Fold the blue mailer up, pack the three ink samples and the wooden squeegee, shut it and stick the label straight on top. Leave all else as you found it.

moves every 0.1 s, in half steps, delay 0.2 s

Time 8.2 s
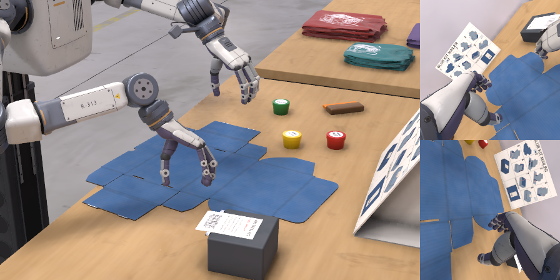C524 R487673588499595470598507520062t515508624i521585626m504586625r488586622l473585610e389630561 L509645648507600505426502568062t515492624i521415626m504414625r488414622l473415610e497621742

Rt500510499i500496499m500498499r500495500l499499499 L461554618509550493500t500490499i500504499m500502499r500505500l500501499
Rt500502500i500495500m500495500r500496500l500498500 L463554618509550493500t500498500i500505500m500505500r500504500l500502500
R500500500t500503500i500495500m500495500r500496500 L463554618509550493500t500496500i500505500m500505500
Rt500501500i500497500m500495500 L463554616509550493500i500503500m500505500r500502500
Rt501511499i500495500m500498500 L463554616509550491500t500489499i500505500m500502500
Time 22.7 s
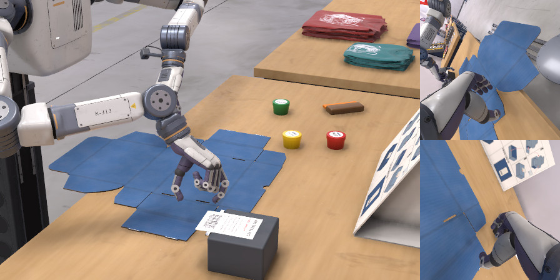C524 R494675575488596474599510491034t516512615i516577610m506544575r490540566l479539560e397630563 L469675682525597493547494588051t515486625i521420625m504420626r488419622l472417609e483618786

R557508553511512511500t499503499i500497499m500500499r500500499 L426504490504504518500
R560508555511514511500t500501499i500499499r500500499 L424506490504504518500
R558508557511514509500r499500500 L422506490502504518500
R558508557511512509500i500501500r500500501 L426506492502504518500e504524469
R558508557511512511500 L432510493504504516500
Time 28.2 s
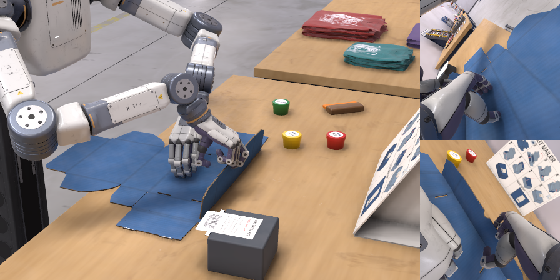C524 R501676609497600497600504508028t516517606i516577607m506544574r490540567l479539560e406636571 L483686634509599495538501593054t514489625i521420625m504420626r488419622l472417609e492631738

R451532480507484489500m500499500 Lt502491500
R458538487505486491500 Li499499501
R467538496501488494500 Lt502490500
R478536501502490498500i500495499
R484532500502492502500i500495500
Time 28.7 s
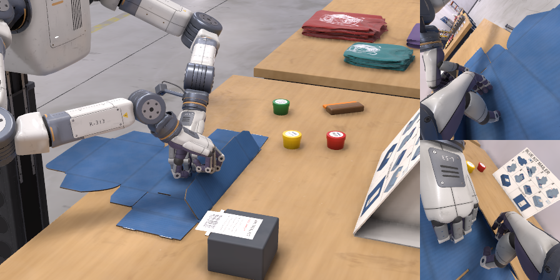C524 R490681606507600501597492523028t516517606i516576607m506543574r490540567l479539560e389637565 L483686634509599495538501593053t514488624i521420626m504420626r488419622l472417609e492631739

R490528499 Lt503489500
hold
hold
R496524499499498506500 Li500499500
Lt504488500
Ri501493500
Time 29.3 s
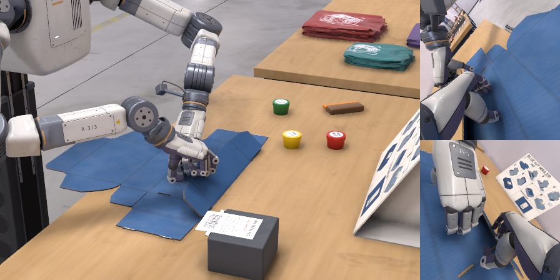C524 R489682606509600502596490526028t516517606i516578607m506543574r490540567l479539560e387637564 L483686634509599494538502593053t514488625i521420626m504420626r488419622l472417609e492631739

L503534504t504488499i500499500
Ri501492501 L503520506
L512502517
L525482535i500502500
L542472559501500504500
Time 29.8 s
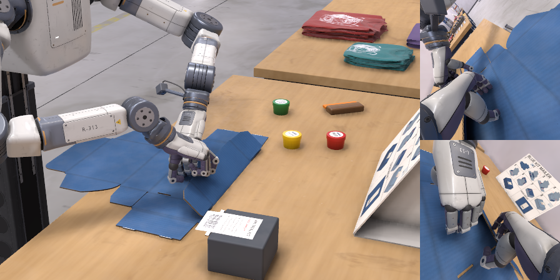C524 R489682606509600502596491526027t516517606i516576607m506543574r490540567l479539560e387637564 L483686635509600495538501593048t516481624i521416626m504420626r488419622l472417609e492631740

Ri500498501 L559474583501500506500t498506501i500502500e506470578
Ri499504500 L572486601501500508500t497509501e499472585
Ri499506500 L575494607503502508500t497509501e493476586
Rm500501500 L574498605503502508500t499505500e488482574
L576498605503502508500e485484569
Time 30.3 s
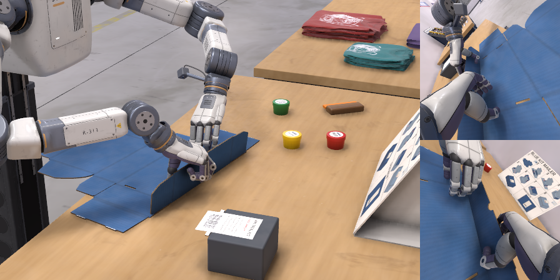C524 R488685606507600502596493526026t516517606i516574608m506543574r490540567l479539560e387637564 L498681656504600496538502592049t515484625i521420626m504420626r488419622l472417609e493625759

Rt500501500 L567502596503500506500e485488554
L555512577503500504500e487496538
Rt499500500 L537520554503500504500e492500519
Rt499500500 L520522528
L507524509
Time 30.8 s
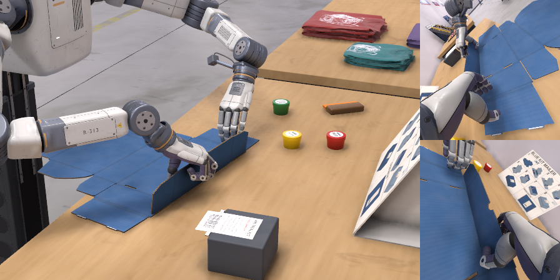C524 R488685606506600502596493526028t517518607i516576608m506544575r490540567l479539560e387637564 L513683678499600498539502592051t515487625i521420626m504420626r488419622l472417609e489623771

Rm500499500 L500526502
L500528500
Rm500499499 L500530500
Rt499500500 L500534502t499500500
L498534502
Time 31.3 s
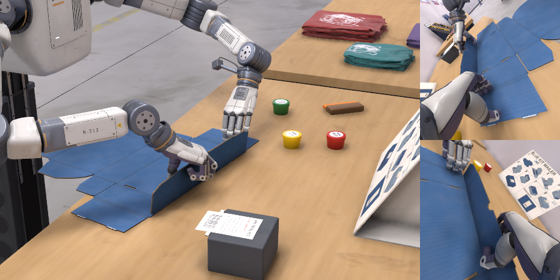C524 R488684606507600502596493526027t516517607i516576608m506544574r490540567l479539560e387637564 L514686678500600498538501592053t516488624i521420626m504420625r488419622l472417609e489624771

hold
Lt498498501m501499500
hold
Lt498497501i500499500m501498500
Rt501500500 Lt497497500m500499500
Rm500500501 Lt497497500
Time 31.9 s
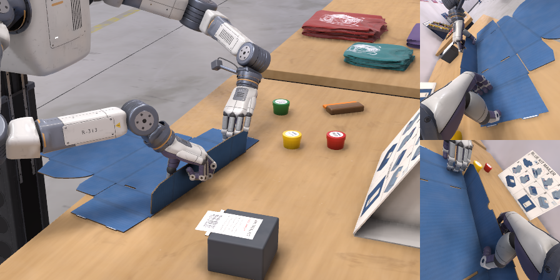C524 R488685606507600502596493526027t516517607i516576608m506543574r490540567l479539560e387637564 L514686678500600499538501592053t516488624i521420625m505419625r488419622l472417609e489624770

R508496499500502502500
R512486498500508502500 Lm499501500
R526472501499516506500 Lt497496500
R543460506498522512500t499500500
R562446512494526517500 Lt496496500
R571438515492528519500 L501534504
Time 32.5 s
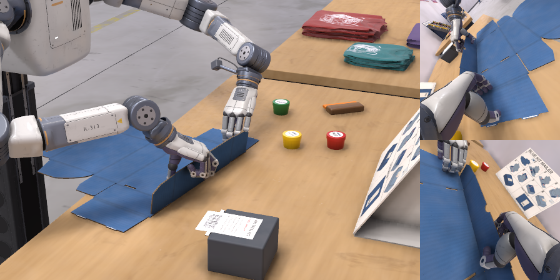C524 R490680606504600501598496519027t517517607i516576608m506544575r490540567l479539560e393637566 L514686678500600499538501592053t516488624i521420625m504419625r488419622l472417609e489624770

R552438515492522513500 Lt496495500
R510450513495510505500 Lt496495501
R485468506498500498500e491500495
R488486502e485526510
R500500500e494550531 Li501500500
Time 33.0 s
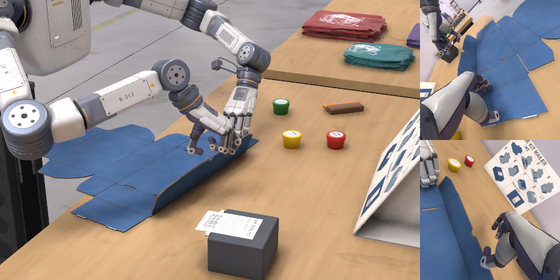C524 R498666610494600496600506503027t516517607i516576608m506544575r490540567l479539560e407635570 L514686679500600499538501592053t516487624i521419625m504419625r488419622l472417609e489624770

R506506501e498560545
Re501560550 Lt495495500m501501501
R506504499500500500500e503556554 Lt495495500
Re504554558
R490506499502496498500t499495505i499507507e484552547
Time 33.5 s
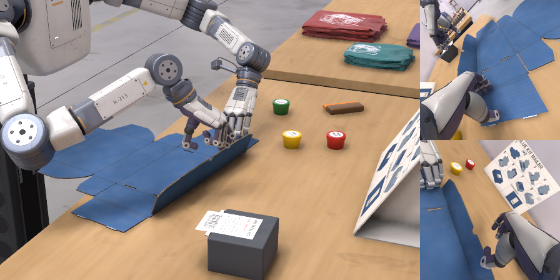C524 R497665610496600496600504504027t516517607i516576608m506544575r490540567l479539560e406648580 L514686678501600500538500592053t516487625i522419625m504419625r488419622l472417609e489624770

R441508498508484487500t500490513i499517517e417548511 Lt494494499i499500500
R389512497517472476500t500480516i500525515e344536476
R360514494520464469500t497476510e297514462 Lm500502500
R358514497522462467500t501483504i501509500e284488468
R371512499520466469500t501492500i500504499e294452469
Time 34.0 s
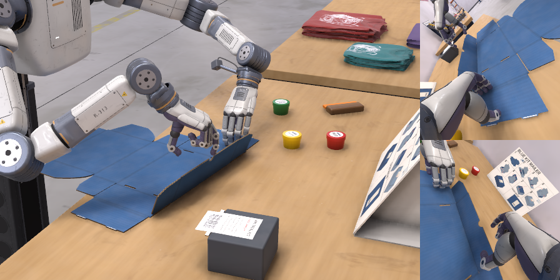C524 R482666610507600504598492517055t516502622i515600625m506544575r490540567l479539560e380658582 L514686679500600499538501592053t516487624i521419625m504419625r488419622l472417609e489624770

R383512499519468473500t501497499e313428476
R389512501519470475500e336424494 Lt494493499
R391514498519470475500e358456539
R387516497519470475500t500499500e373488579
R376516496521466473500e391504607 Lt493492500i501500500
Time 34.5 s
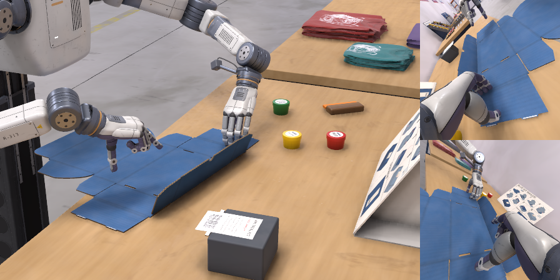C524 R450668610528593525584463540071t515488623i515605624m506544575r490540567l479539560e335645580 L514686678500600499538501593053t516488624i521420625m504419625r488419622l472417609e489624770

R366516496522464469500
R360516494524462467500 Lm501502500
R362518496522462469500
R369522499522462469500
R386532505522466471500 Li499500500
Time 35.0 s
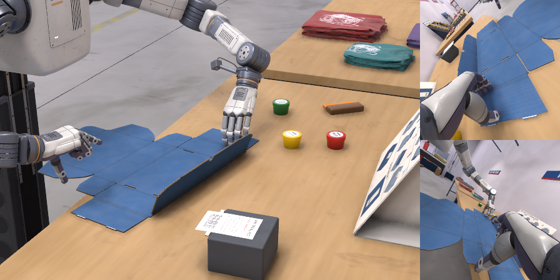C524 R417671610540577550557436552072t515488623i515605624m506544575r490540567l479539560e313644605 L514686679500600499538501593053t515487624i522420625m504419625r488419622l472417609e489624770

R414554518523474477500e495508527
R447576529522482483500e506514511
R475598542520490487500e522530513
R494610547519496489500e535548522
R503612550517498492500e546556528 Lt494492499m500502500
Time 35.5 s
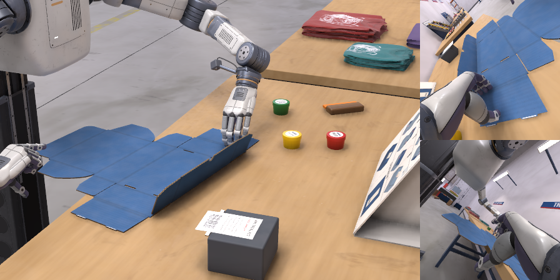C524 R393682615543556570529417548072t515488623i515605624m506544575r490540567l479539560e312647613 L514686679500600499538500592053t515487624i521420625m504420625r488419622l472417609e489624770

R505604550515498492500e550554526
R509588555513498494500
R516564560510500497500 Lt494492500i500501501
R525536569
R534514572500500500500 Lt494491500
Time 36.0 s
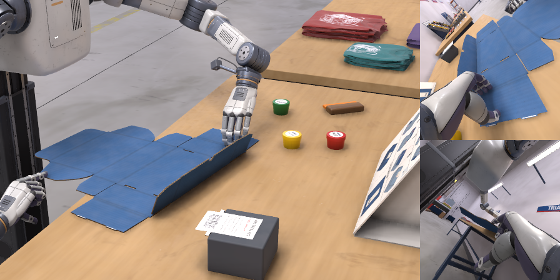C524 R393706628547542578521409536072t515488623i515606624m506544575r490540567l479539560e323659620 L514686679500600499538501592053t515487624i521420625m504420625r488419622l472417609e489624770

R536500574 Lm500499500
R537496568i499498500
R533496552 Lt501490499i501497500
R525498533 Lt503490500i501495500
R518498516i498496501m500502502 Lt505492500i501494500
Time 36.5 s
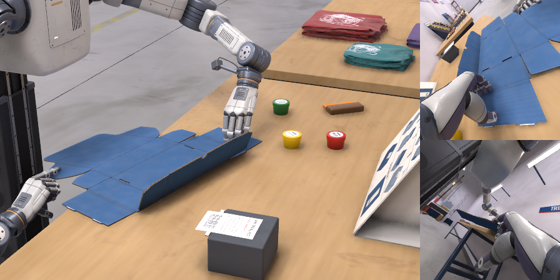C524 R399709645547540579520408535072t515488623i517608623m506542573r490540567l479539560e323661630 L514686679500600498538502592050t508487624i520424625m504420625r488419622l472417609e489624771

Ri497496501 Lt507492500i501493501
R514500502499500504500m500504503 Lt509492500i501492501
Ri496497501m500504504 Lt510492500i501491501
Lt511492500i501490501
R505498493 Lt512493500i501490501
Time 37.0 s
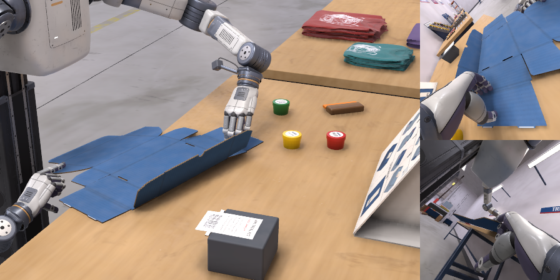C524 R400708648548539579519408534072t515488623i517606624m506542572r490540567l479539560e324662631 L515686679501600498538502592049t508486624i521424625m504420625r488419622l472417609e489624771

R491496481i497495501m500504504 Lt513493500i501489501
R475490465e478484475 Lt514493501i500489501
R463484448i498493502 Lt514494501i500489501
R467478446i499492503 Lt513496501i499490500
R480478456i500495502m500499499 Lt513497501
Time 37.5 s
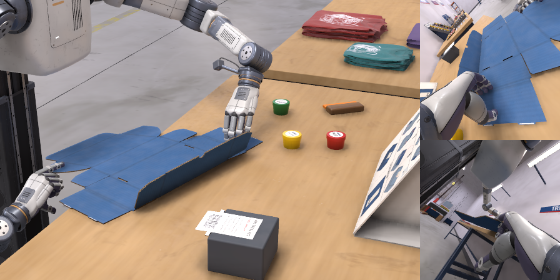C524 R397707644547540579520408535074t515488623i513608622m506545576r490540567l479539560e320659627 L515686679501600498539502592048t511483624i522420626m504420625r488419622l472417609e489624771

R490468455497500504500i501497501m500497498 Lt514497501i499491500
R492452443489502508500 Lt511493500i499496500m500502500r500502500l500502500
R497438432476504517500i502503499 L488528504t506497500i499500500m499500500r500503500l500503500
R505428429463506527500i502507498 L488516504t505482497i499509499m500504499
R513424432452506535500 L488496504t506469492i500518498m500507498
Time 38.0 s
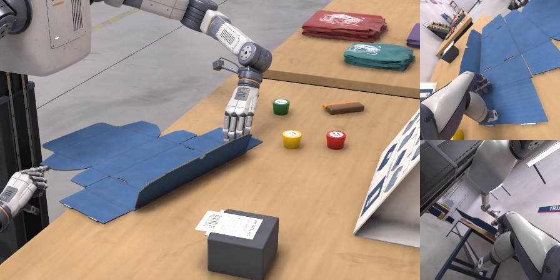C524 R392698630546546576524411540068t515488623i514598626m506544575r490540567l479539560e313652621 L515686678501600499539500592053t511485624i521413626m504421625r488420622l472418609e489624770

R520426439449508539500i500506498 L491470505498498502500t507462488i500522497m500510498r500501500l500501500
R527434448447508539500e473446463 L484450518497494494500t500511503i501501501m500501501r500502500l500502500
R533442457444508538500e495482480 L469448536498488488500i501495502m500497502r500502500
R534456467448508535500e509500477 L453466553500482484500t498526507
R524478483469506522500e510502481 L465484539500488488500
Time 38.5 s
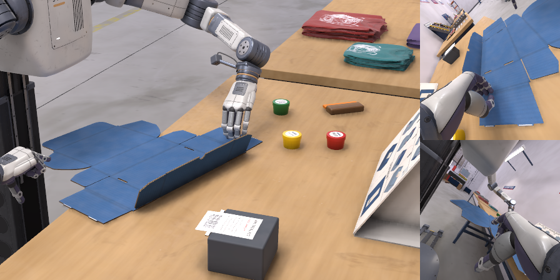C524 R396682614528585545550447569071t515488623i515603625m506544575r490540567l479539560e305638611 L512680681502600498537501593021t516464621i521428625m504428624r488423622l472421609e487620778

hold
hold
L502504498
hold
R498500502500500500500
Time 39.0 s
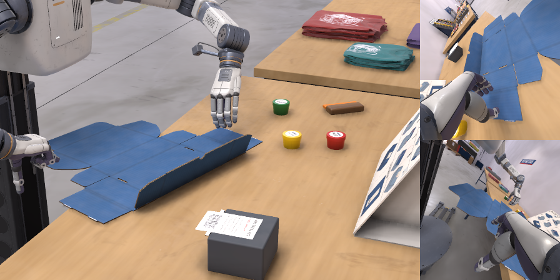C524 R399678609517595527558468575071t515488623i515603624m506544575r490540567l479539560e306638609 L507677687509600499530498595042t515481625i521425626m504425625r488424622l472422609e484617785

hold
hold
R513492492485502510500 L479496525501492492500
R528484486469504522500 L455492552502482482500
R538476483456506532500 L435490573501476474500
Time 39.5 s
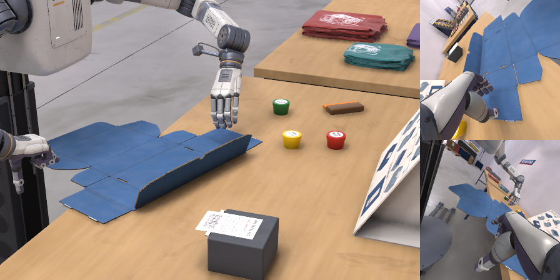C524 R399678610517595526558469575071t515488623i515603624m506544575r490540567l479539560e306637608 L507677687509600499530498595042t515481625i521425626m504425625r488424622l472422609e483616787

R538476483454508532500 L431490576501476474500
R532482484463506525500 L445492558499482480500
R523488489476504517500 L463494537500488488500
R511496494489502510500 L484498516499494494500
L495500507
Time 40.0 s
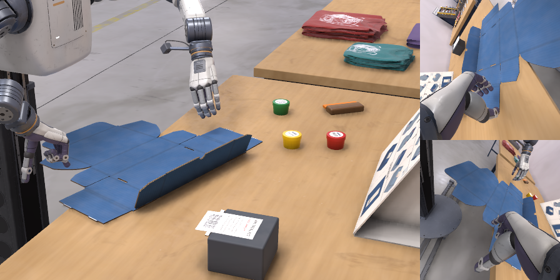C524 R407673604493600493564510576071t515488623i515603624m506544575r490540567l479539560e317631584 L493674704528596503512493599042t515481625i521425626m504425625r488424622l472422609e468608805

R500500500 L500500502
hold
hold
hold
hold
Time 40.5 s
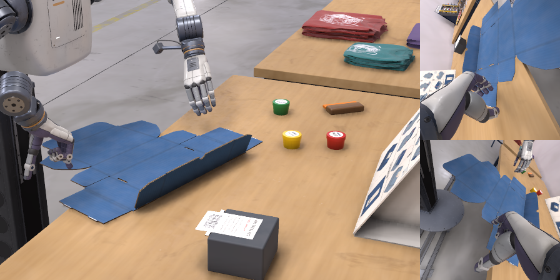C524 R407673604491599490565514575071t515488623i515603624m506544575r490540567l479539560e318631583 L492674705530595503510493599042t515481625i521425626m504425625r488424622l472422609e467608806

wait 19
R502520498 L497520496500502500500
R505538495498500500500 L497538492500504500500
R509548493 L497548490502506500500
R511546492 L497546490500508500500
R509542495500500498500 L497544490
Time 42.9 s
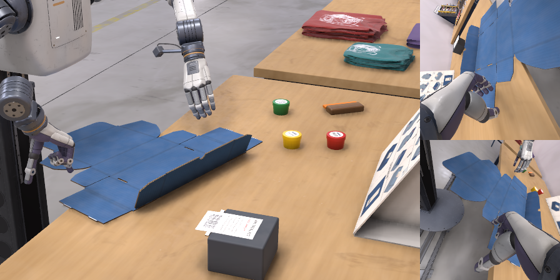C524 R408678603491599489565514575071t515488623i515603624m506544575r490540567l479539560e319632583 L491679704530595503512493599042t515481625i521425626m504425625r488424622l472422609e469611804

R510534499 L499536490
R516520502 L500520482
R528506500 L503510475502500500500i500499500
R539500489 L507508475
R549500473e545516474 L512506480502496500500i500492501
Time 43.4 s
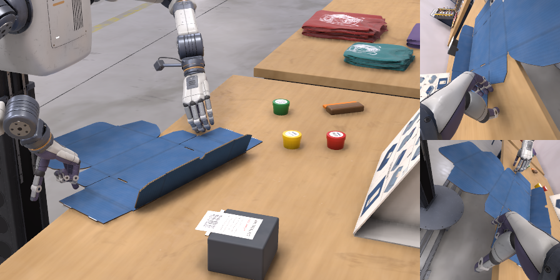C524 R411686603492599489565514575071t515488623i515603624m506544575r490540567l479539560e323635581 L491686701530595502515494599039t515481625i521430625m504425625r488424622l472422609e471616800

R561502456e558518468 L514506484502494500500i500490502
R573502444i500503499e572520464 L516506484500492500500i500489502
R582502437i500503499e580520465 L520506481500492500500i500488502
R584500436i500503499e583524473 L519508479502490500500i501488502
R587500438i500503499 L517508478502492500500i501487501
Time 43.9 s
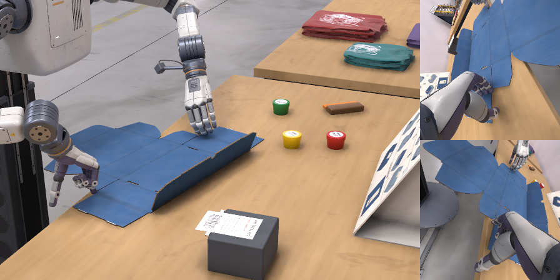C524 R426686593491599489565514575071t515488623i515604624m506544575r490540567l479539560e338639573 L493686696530595503511494599039t515482625i521430625m504425625r488424622l472422609e474619796

R583500443 L515508480502492500500
R571500454 L514508482i501486501
R552500467i500503499 L510506487502496500500i501486502
R524494481 L506500497
R501480490 L501488506i501486501
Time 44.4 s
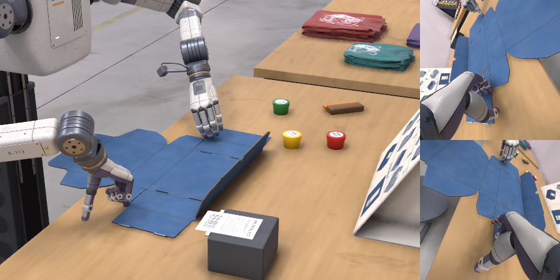C524 R445686580491599489565514575072t515488623i515605624m506544575r490540567l479539560e357644570 L497686691530595504506494600040t515482625i521428625m504425625r488424622l472422609e476622792

R489450493i500504498 L496458513
R487426496t500511501i500496501 L495428509500502500500t500505500i501489499m500495500r500495500l500495500e504460516
R500438500500504500500t500516500i500488502 L493440493500506502500i500501500
R519464508498510500500t500515497i500488501 L492470467501508504500i499506500
R546478514498516500500t500512492i500490499 L489490429499512508500i499508500
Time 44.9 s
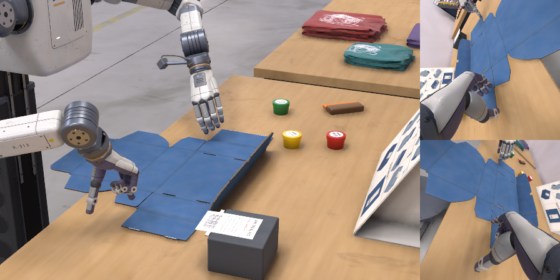C524 R445675577492599489565514575064t515494624i515602625m506544575r490540567l479539560e357639566 L496676692530595505506493600052t515484625i522411626m504422625r488421622l472419609e477616794

R567472521498524500500t500513484i499490491 L486490397497516510500
R584464525496530501500t500511486i500488483 L480488380498520512500i500502500
R591460530494532499500t500505491i501489484 L477488372498520512500
R595456532494534499500t500502498i501497498r500500499 L475494370498520514500
R597456533496534499500t501510497i501493500m500500497r500500497l500500498 L475504372498520514500e532520375
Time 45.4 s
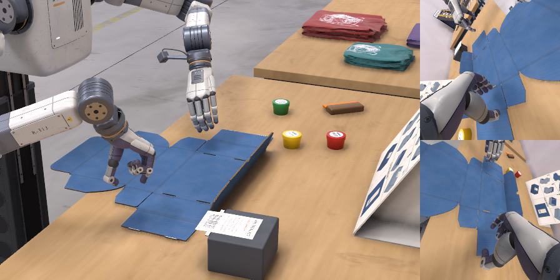C524 R460667582489599488578516561031t516516608i515580613m506544575r490540567l479539560e374643567 L492673670522597500519495598052t515486625i521419626m504420625r488419622l472417609e489624772

R598462535496536499500t500503499i500498498m500500499r500500499l501500500e609508528 L475514376496520513500e520518378
R596472538494536499500t500507498i501492494m500500498r500500498l500500498 L477520388495518511500
R595486544494536499500t501509498i502490494m500500497r500500497l501500497 L480520414497514508500
R595498546494536497500t500496501i500503500m500500501r500500501l500500501 L486512443497510504500
R593512550494538497500i499507501l500500502 L495506474
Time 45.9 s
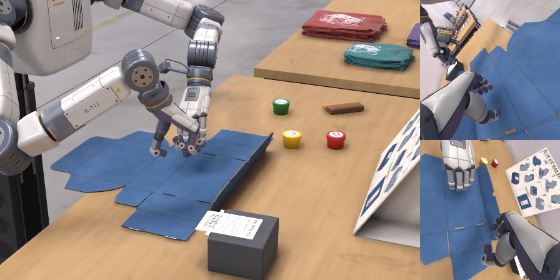C524 R484658591485598488592518534020t516523605i517572607m506544573r490540564l479539558e401644574 L486675639511599496536500593052t515486625i521420626m504420625r488419622l472417609e493629743

R596518554494538497500m500500503r500500502l500500502 L499502492
R594522554494536499500r500500501l500500501 L500500502500500500500
R589528551494536499500 L500500502
R572534541496530499500 L500500500
R552538529496522499500
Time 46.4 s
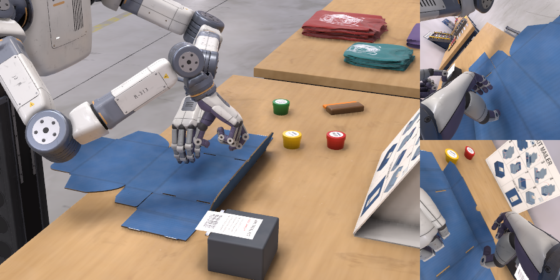C524 R508661604482598488598518502027t516518607i516576608m506543574r490540566l479539559e423643589 L485677634509599495539501592052t515486625i521420626m504420625r488419622l472417609e493630740

R530538516498512498500
R515530508498506498500
R504518501
hold
R500502500
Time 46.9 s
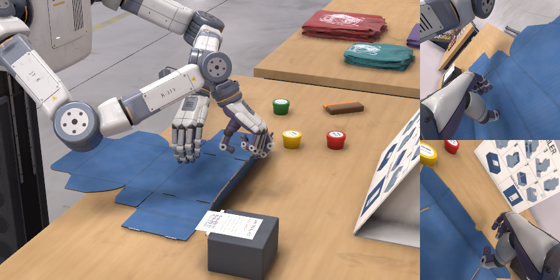C524 R517669609481597488598517487027t516518607i516576608m506544574r490540566l479539560e428644596 L485677634509599495539501592052t515486625i521420626m504420625r488419622l472417609e493630740

hold
hold
R498508498 L500514500
R496520499 L498528498
R496536501502500500500 L496536499
R496546501 L498534498
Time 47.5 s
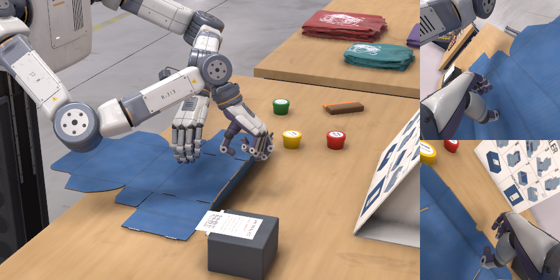C524 R517671609481598488598517487027t516518607i516576608m506544574r490540566l479539560e427645596 L485678634509599495539501592052t515486625i521420626m504420625r488419622l472417609e492631740

R496542499 L498536498498500502500
R494528499 L498536500
R482506500502496498500 L500536500
R466494502505494495500 L500536502
R457494494509488491500 L500538502502500500500t501499500
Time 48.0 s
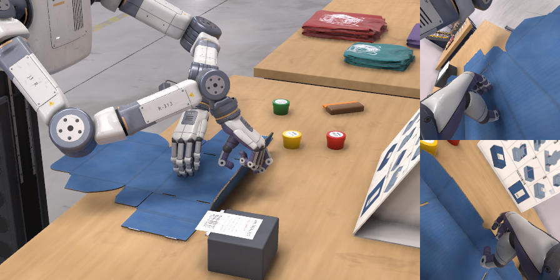C524 R516678609482598489598516487027t516518607i516576608m506544572r490540566l479539560e424648596 L484686634509599493539503592053t514487624i521420626m504420625r488419622l472417609e491634739

R456498486513484488500m500500502
R453500482515480488500
R451504482515480488500 Lt502496501
R449510483513478488500 Lt503495501
R447516481508478487500 Lt503495501
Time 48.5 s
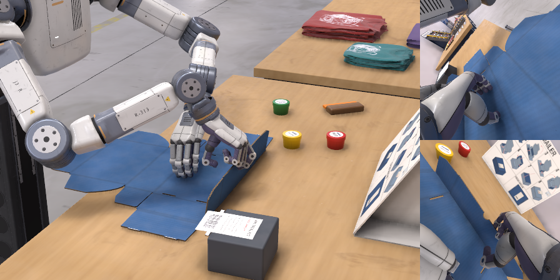C524 R505676608493600495600507501028t516518607i516577608m506544575r490540566l479539560e408653588 L483686633510599494539502592054t514490624i521421625m504420625r488419622l472417609e490635738

R447522481506480487500i500498500 L505538505t503494501i501498500
R451526482504482487500m500499501
R460530491503486492500i501496500m500499500 Lt504494501
R469532498503488494500m500500499 Lt504493500
R480528503502490498500i501495499
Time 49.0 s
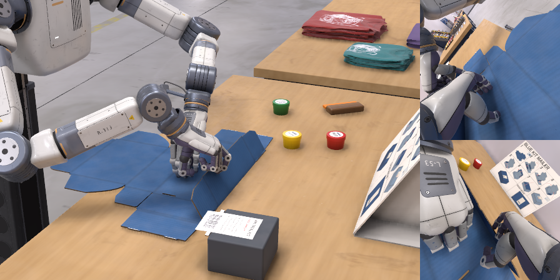C524 R493679605505600501598495518028t516518607i516579608m506543575r490540566l479539560e389656582 L484686633510599494539501592054t514489624i521420625m504420625r488419622l472417609e491634738

R486528502502490502500 Li500499500
R490524503501494504500i501492499
R492522503i501490499 Lt504493500
Ri502489499
Ri502487499 Lt504492501i499500501
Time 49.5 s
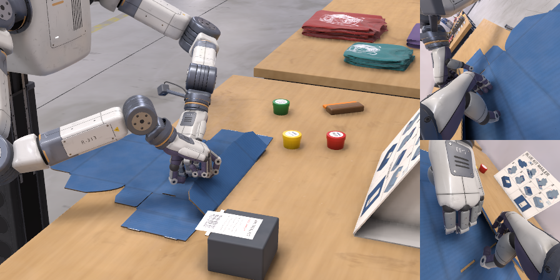C524 R490682605510600502597490523030t516518607i515582607m506543574r490540566l479539560e385656581 L484686633510599495539501592054t514488624i521419625m504420625r488419622l472417609e491634738

Ri502486499
Ri502485499
Ri502484499 Lt504491500
Ri503484498
Ri503483498
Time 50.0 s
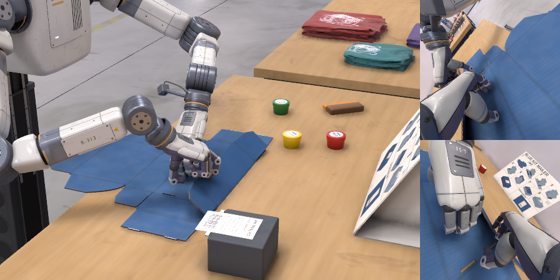C524 R490682605510599502597490523030t516518607i515581608m506543574r490540566l479539560e385656581 L484686633510599495539501592053t514488625i521419626m504420625r488419622l472417609e491634738

Ri503483497 Lt505491500
Ri503482497
Ri503482496 Li499501500
Ri503481496
Ri503481495 Lt505491499
hold
